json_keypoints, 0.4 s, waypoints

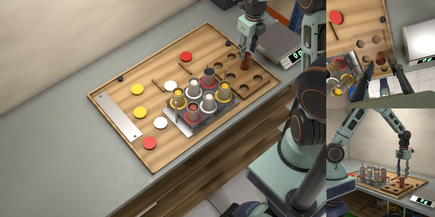R 456 -203 126, 0 0 -100, -1 -100 0, 49. Base. Camera -191 656 1286, 46 -32 -83, -62 -78 -5
{"arm": {"points": [456.5, -202.6, 245.9, 456.5, -168.1, 125.8, 455.6, -237.5, 126.0]}, "base": [0.0, 0.0, 0.000]}

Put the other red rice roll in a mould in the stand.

{"arm": {"points": [456.2, -202.3, 241.9, 456.4, -176.7, 121.8, 455.7, -229.0, 122.0]}, "base": [-0.1, 0.1, 0.000]}
